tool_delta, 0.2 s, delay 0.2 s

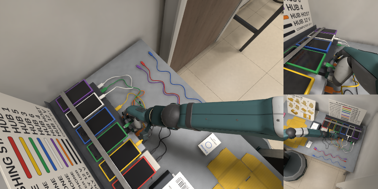R -87 617 67, -40 80 -44, -58 15 80, 1, tips 17 36 106, 19 57 108, 7 45 62. Base. Camera 719, -5 95 31, 100 5 0

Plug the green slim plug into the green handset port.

R505498504503497501499t502509496i501491495m500500500 B500500500
